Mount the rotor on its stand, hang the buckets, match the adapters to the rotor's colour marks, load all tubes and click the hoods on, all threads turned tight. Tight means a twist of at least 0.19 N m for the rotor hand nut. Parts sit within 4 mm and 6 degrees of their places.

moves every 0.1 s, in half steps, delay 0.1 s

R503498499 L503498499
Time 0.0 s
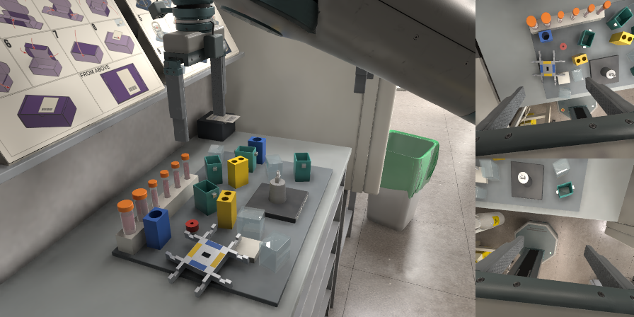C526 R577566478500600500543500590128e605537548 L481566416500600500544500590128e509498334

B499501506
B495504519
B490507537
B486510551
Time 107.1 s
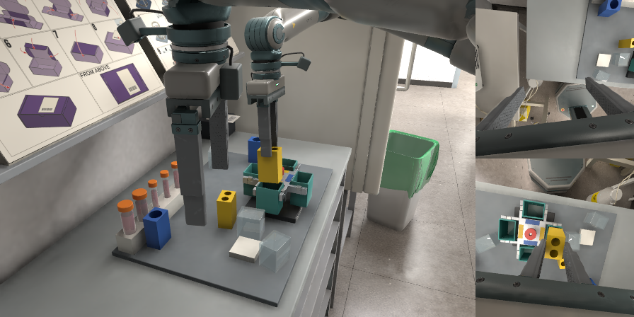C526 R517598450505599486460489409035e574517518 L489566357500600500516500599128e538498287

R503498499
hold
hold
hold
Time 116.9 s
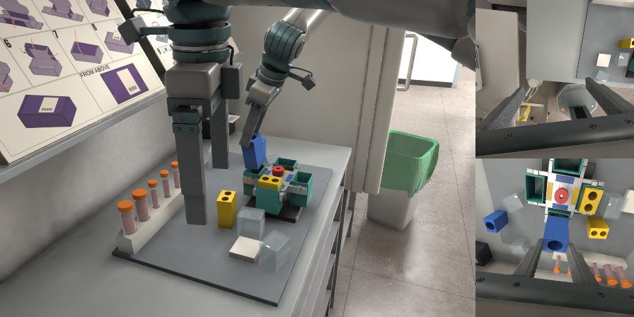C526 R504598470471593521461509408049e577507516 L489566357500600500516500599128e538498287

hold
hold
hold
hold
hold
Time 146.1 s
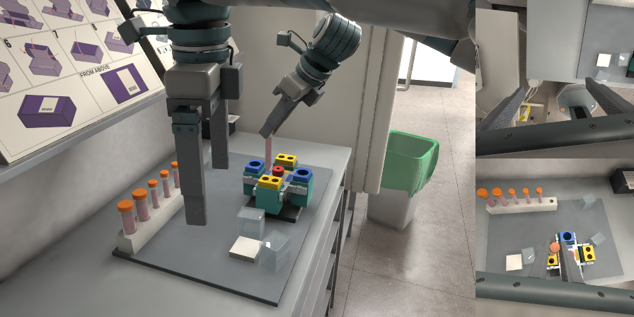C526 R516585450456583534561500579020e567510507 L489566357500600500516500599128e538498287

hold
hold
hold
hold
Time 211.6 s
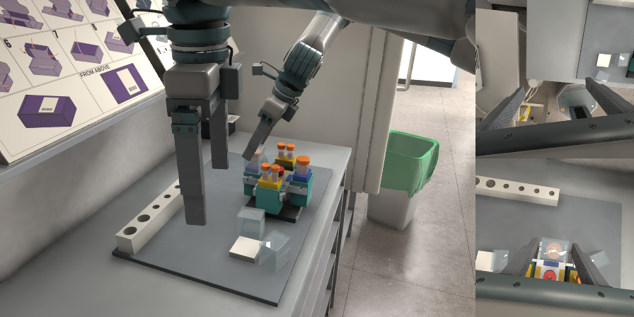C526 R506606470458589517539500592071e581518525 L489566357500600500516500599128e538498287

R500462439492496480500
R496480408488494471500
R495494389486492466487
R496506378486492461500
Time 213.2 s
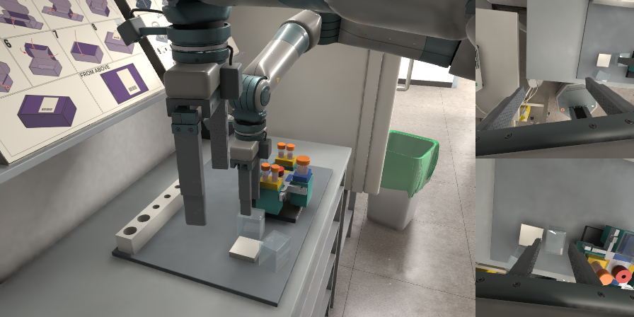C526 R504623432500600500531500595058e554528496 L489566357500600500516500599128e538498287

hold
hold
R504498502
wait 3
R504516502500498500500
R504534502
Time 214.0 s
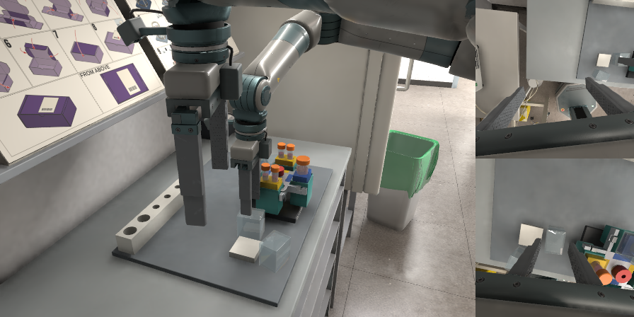C526 R504623432500600500531500595058e554528496 L489566357500600500516500599128e538498287

R504548502
R502546501
R502530501
hold
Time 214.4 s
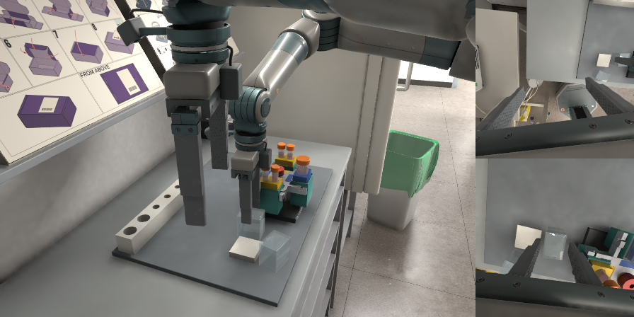C526 R504630432500600500530500595058e553532496 L488566357500600500516500599128e538498287

hold
R503498499499500502494
hold
hold
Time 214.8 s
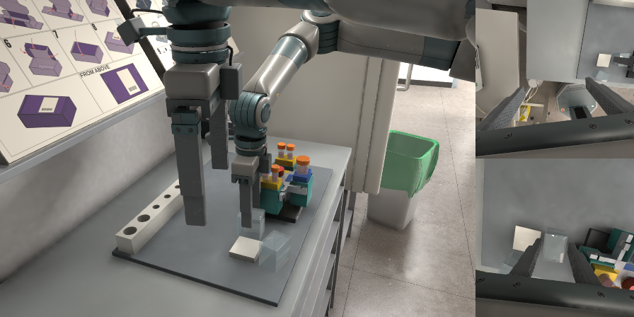C526 R504632432500600500530500595052e553533496 L489566357500600500516500599128e538498287

hold
R504498502502500501484
hold
hold
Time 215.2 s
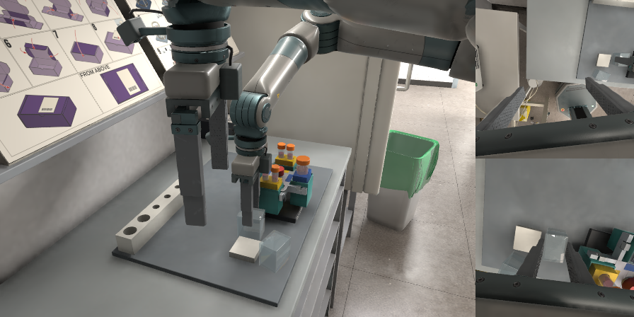C526 R504632432500600499530501595043e553533496 L488566357500600500516500599128e538498287

hold
hold
R503498499500500500490
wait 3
R502472501
R504444502
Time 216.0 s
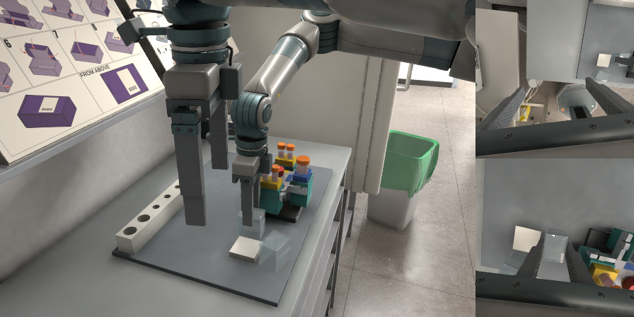C526 R504632432500600500530500595043e553533496 L489566357500600500516500599128e538498287

R506410505e512446506
R512390511502502501500
R518376518504504500500
R524374524506504501500
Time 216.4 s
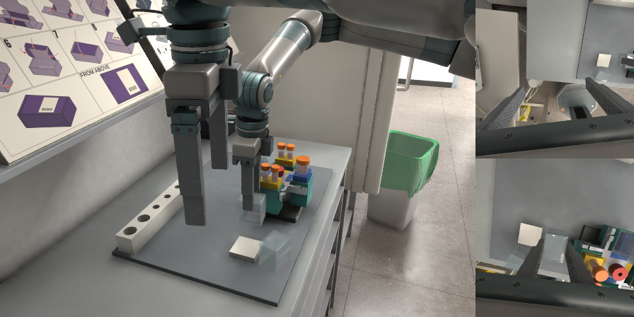C526 R505619433499600500531500595043e556525497 L488566357500600500516500599128e538498287

R525378529506504501500
R528386533508506502500e535432516
R537410542510508503500e537440519
R546440551513510505500
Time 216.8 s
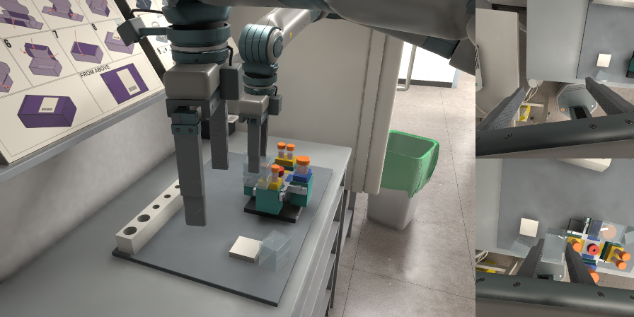C526 R509597437498600504533497594043e562512501 L489566357500600500516500599128e538498287

R546478549512508504500
R538504540510506503500
R523514525506504501500
hold
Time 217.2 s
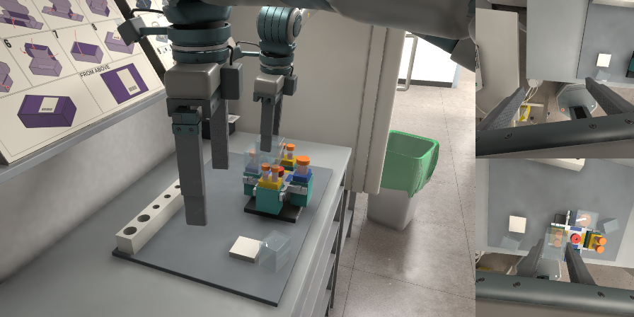C526 R516590446495599511538492592043e568506506 L489566357500600500516500599128e538498287

hold
hold
hold
hold
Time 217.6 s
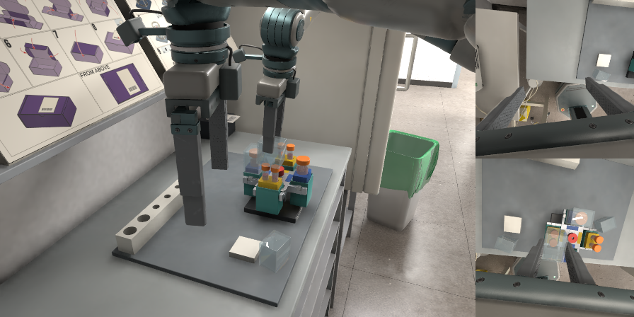C526 R517592447496599513539490592043e569506507 L488566357500600500516500599128e538498287

hold
R503500499501500498500
R503502499
R503510499
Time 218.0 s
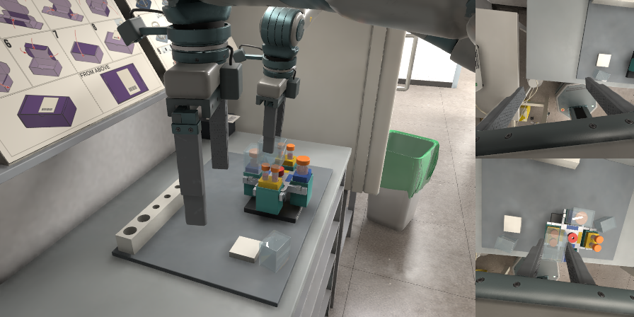C526 R517592447496599513539490592043e569506507 L489566357500600500516500599128e538498287

R503520499
R503534499498500499500
R503542499
R503540499
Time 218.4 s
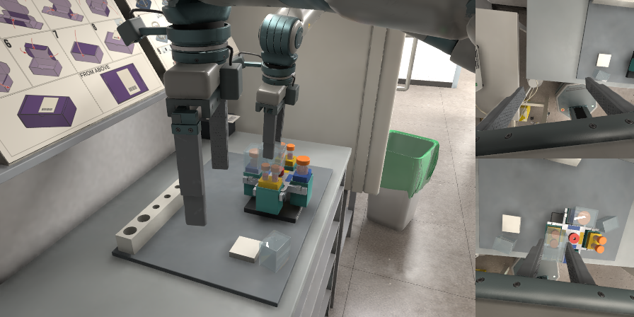C526 R517596447497599513539490592043e567508506 L489566357500600500516500599128e538498287

R504534497e489516494
R505524496
R503516499
R500508504
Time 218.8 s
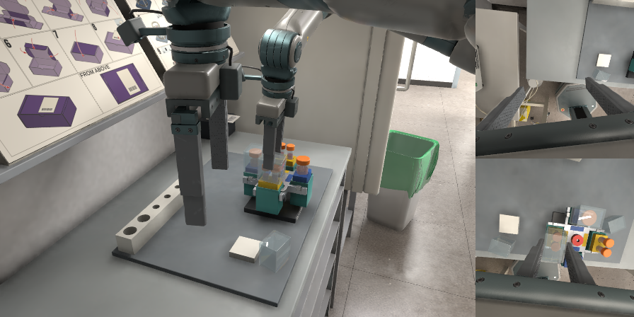C526 R518602447497599512539490592043e566511506 L488566357500600500516500599128e538498287

R497504510
R499504511496500500500
R500508509492502498500
R501510507484500496500
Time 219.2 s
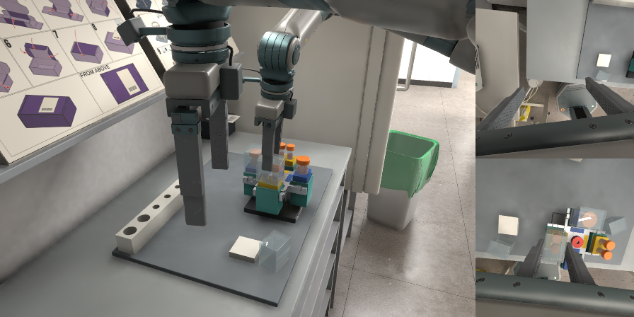C526 R517604448497599510539492592043e566512507 L489566357500600500516500599128e538498287

R502512505479500496500
R503508504484500496500
hold
hold
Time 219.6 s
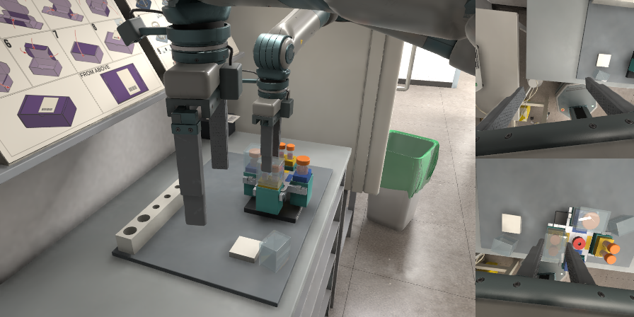C526 R517606449499600500539500592043e569517513 L489566357500600500516500599128e538498287

R503498499500500500500
hold
hold
R503502499
R502510496
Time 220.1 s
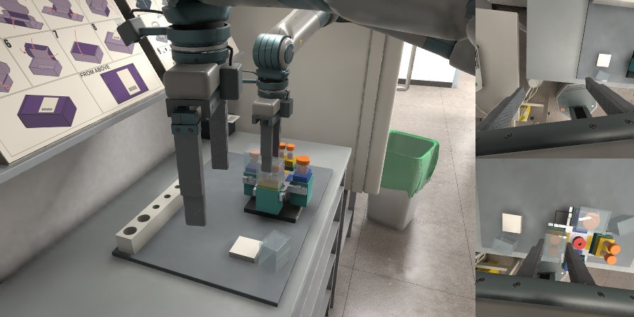C526 R517606449500600500539500592043e570517513 L489566357500600500516500599128e538498287

R502522496
R503530499
R503536499
R502542501
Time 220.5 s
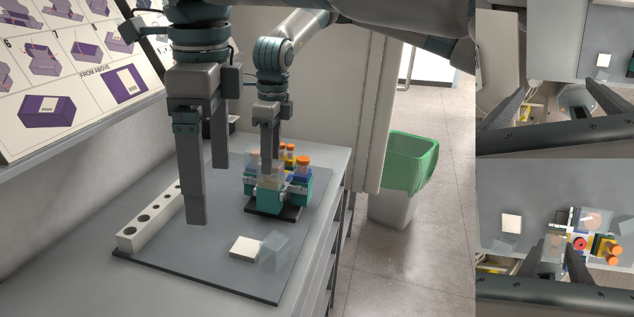C526 R517607448499600500539500592043e569518513 L489566357500600500516500599128e538498287

R502544501
R504542502
R504528502
R504514502
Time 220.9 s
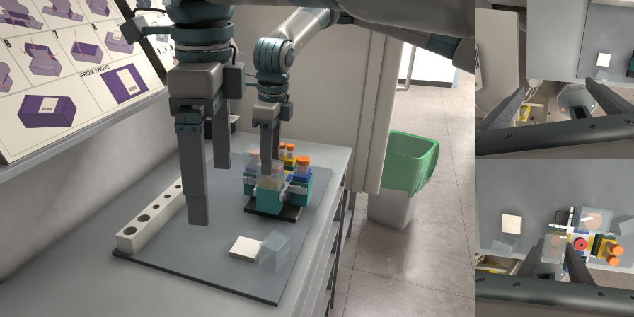C526 R517607448499600501539500592043e568519512 L489566357500600500516500599128e538498287

R504500502e504496502
R504488502
R504486500
R504488500
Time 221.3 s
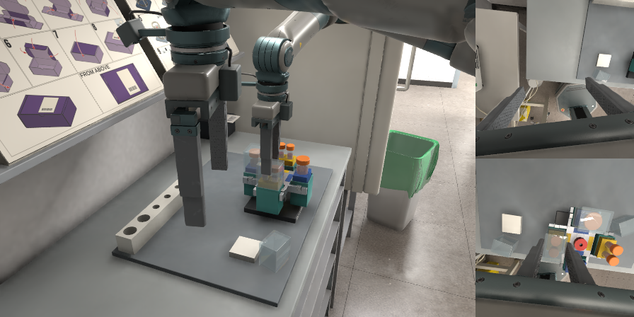C526 R517607448500600500539500592043e569518513 L488566357500600500516500599128e538498287

hold
hold
hold
hold
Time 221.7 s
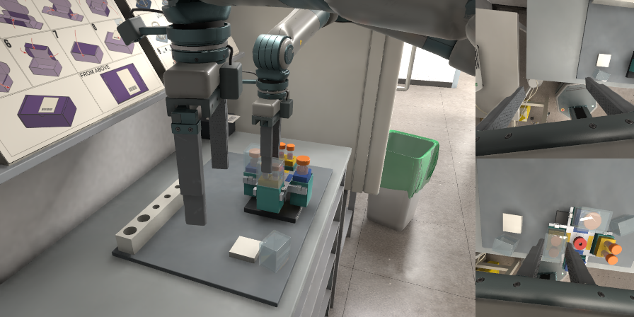C526 R517606448500600499539501592043e569517513 L489566357500600500516500599128e538498287

R502502501
R503508499
hold
hold
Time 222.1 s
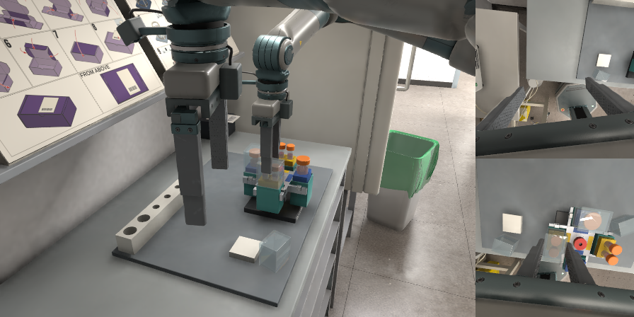C526 R517607448500600499539501592043e569518513 L488566357500600500516500599128e538498287

hold
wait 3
R503500499499500497500
hold
hold
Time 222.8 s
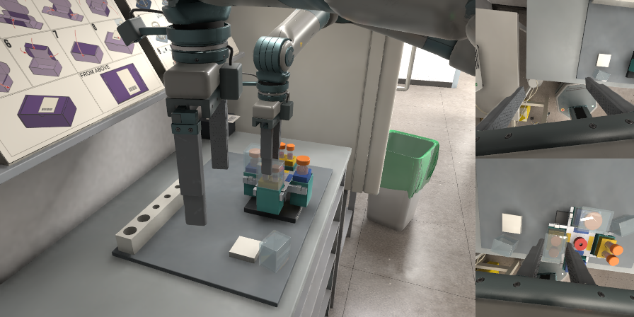C526 R517607448500600500539501592043e569518513 L489566357500600500516500599128e538498287

hold
R503500499500500500514
hold
hold
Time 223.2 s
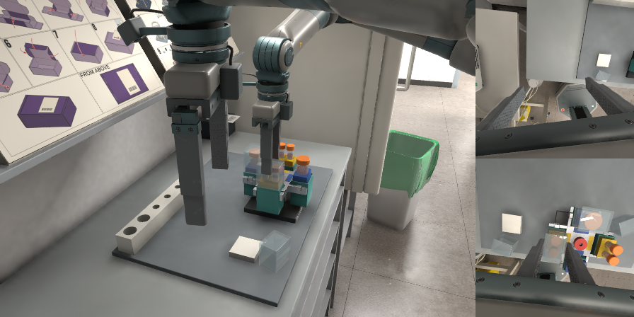C526 R517607448500600500539500592056e569518513 L489566357500600500516500599128e538498287

hold
hold
hold
R504476497
R504456493
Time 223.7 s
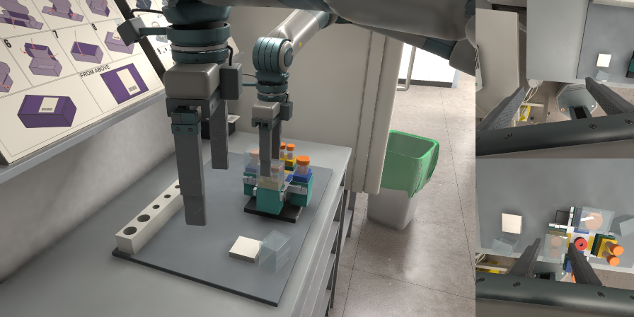C526 R517607448500600500539500592057e569518513 L489566357500600500516500599128e538498287

R501450471500504500500
R504460445500510500500
R502476418500516500500e460476438
R502490397500518500523e450478422
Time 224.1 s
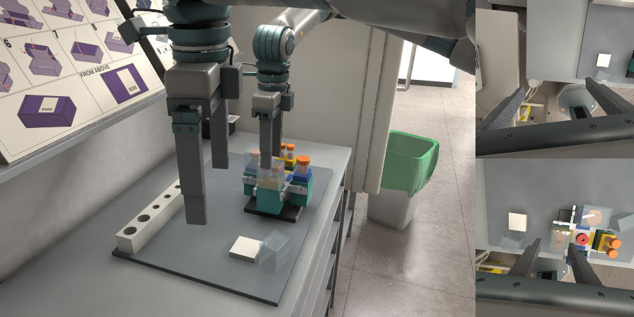C526 R517600444500600500541500591057e568514510 L489566357500600500516500599128e538498287

R501510390500520500500
R502530393500518500500
R504554403500518500500
R503572413500516500500
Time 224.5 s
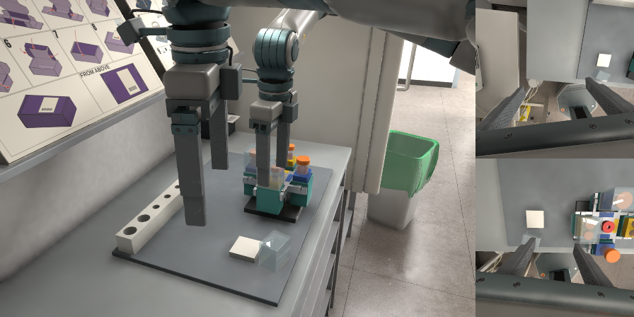C526 R517601425500600500552500586080e559512496 L488566357500600500516500599128e538498287

R502582422500514500500
R502582431499512502500e458544433
R504570450499510502500
R503554468
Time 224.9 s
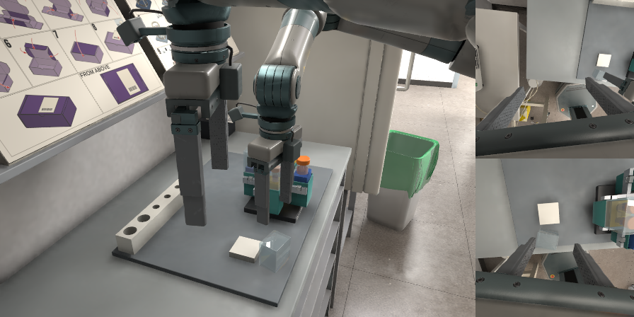C526 R516615411501600501560499580080e550519483 L488566357500600500516500599128e538498287

R505532487
R502514496
hold
hold
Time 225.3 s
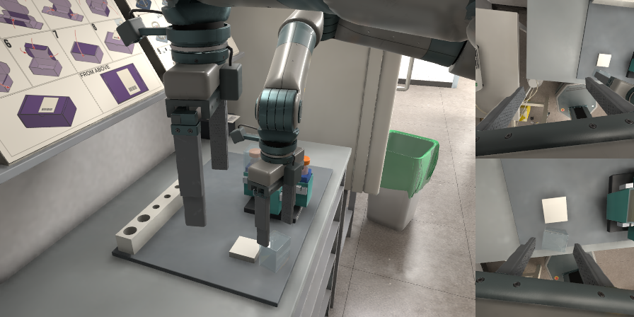C526 R516623406500600501562499579080e547523479 L489566357500600500516500599128e538498287

hold
hold
hold
R504498502
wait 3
R504514502
R504532502498502499500
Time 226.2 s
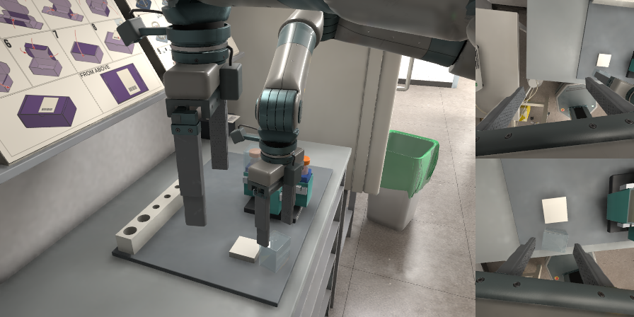C526 R516623406500600500561500579080e547523479 L489566357500600500516500599128e538498287

R504544502
R502544501
R502530501
hold
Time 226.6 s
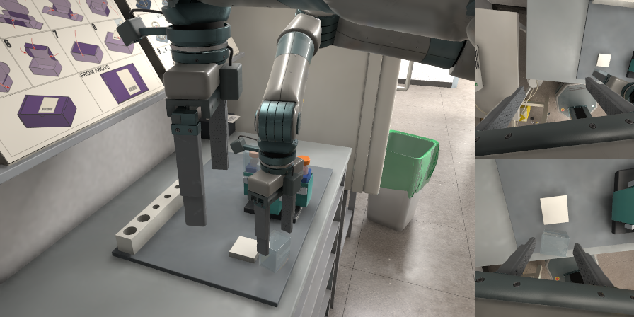C526 R516629407501600500562500578080e546527479 L488566357500600500516500599128e538498287

hold
R504498502500500500486
hold
hold
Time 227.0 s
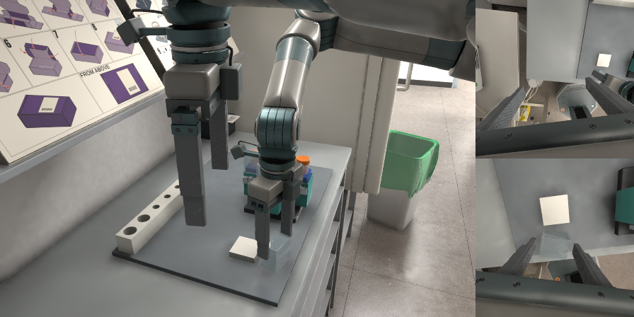C526 R517631406501600500562500578066e546529479 L489566357500600500516500599128e538498287

hold
R502498501499500502484
hold
hold
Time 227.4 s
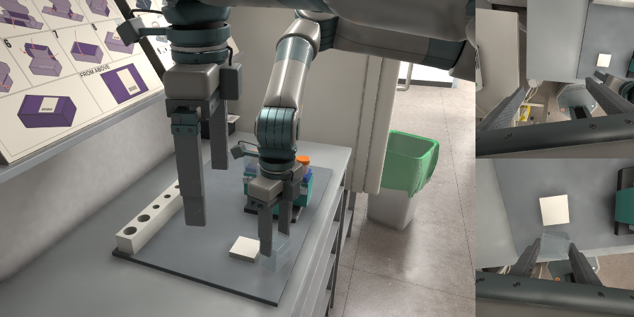C526 R516631407500600500562500578057e546529479 L488566357500600500516500599128e538498287

hold
hold
R502500501500500500490
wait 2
R504472502
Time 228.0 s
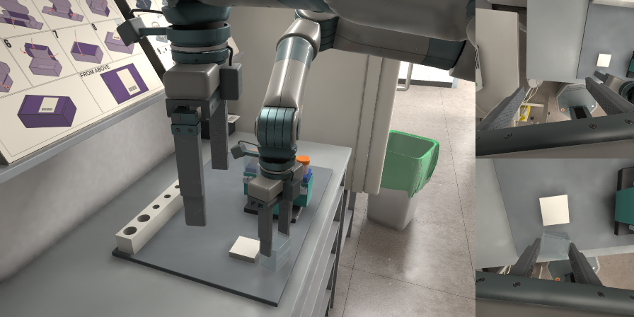C526 R516631407501600500562500578057e546529479 L489566357500600500516500599128e538498287

R505444507500504500500
R506416523501512503500e521442525
R510404541501522503500
R512402554501528503500
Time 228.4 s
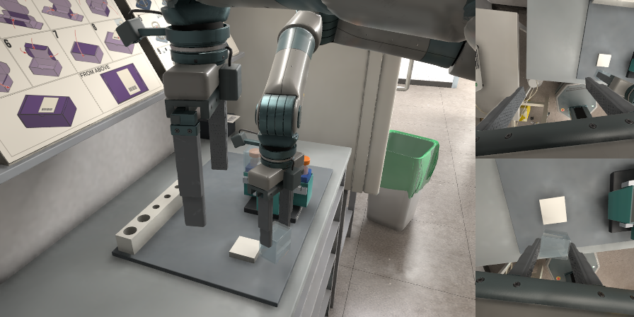C526 R517624408500600500564500577057e548523481 L488566357500600500516500599128e538498287

R516404560499532502500
R514408564501534503500
R513408566501534503500
R514408564501534503500e550444547
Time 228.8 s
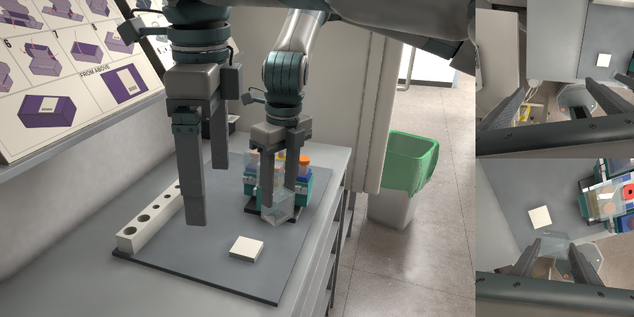C526 R519607418497600500577502563057e556512491 L489566357500600500516500599128e538498287

R514410564501534503500e551448545
R517426567501536503500e551456545
R517444575504540502500
R516468581503542504500
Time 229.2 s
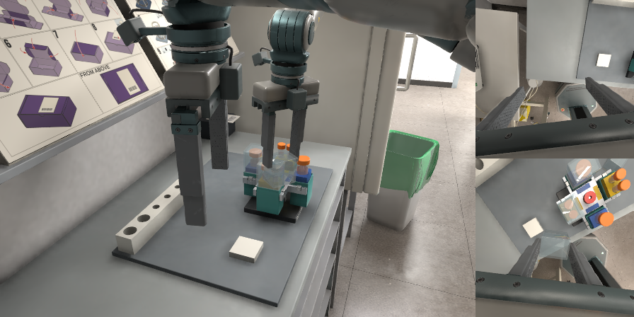C526 R521591429496600501589503545057e566502500 L489566357500600500516500599128e538498287

R517484584503544504500
R518494586503546504500
R518496586504546502500e546496546
R520496587504546502500e546496542
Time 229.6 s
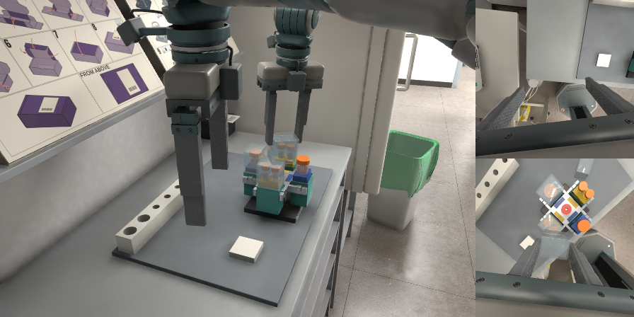C526 R524587444494600504598505519057e575499510 L489566357500600500516500599128e538498287

R519496584505546503500e544498541
R519498584505546503500e542504540
R519502584505544503500e541506537
R520504583504544502500e541508537
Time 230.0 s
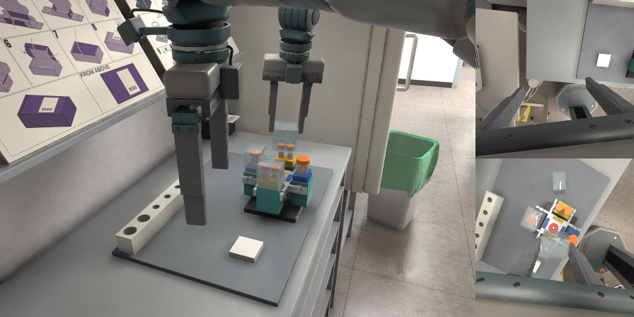C526 R527587460494600508599506491057e584499518 L489566357500600500516500599128e538498287

R519506580504542502500e537510533
R515514562504534502500
R512524542504522502500
R507520522503512499500
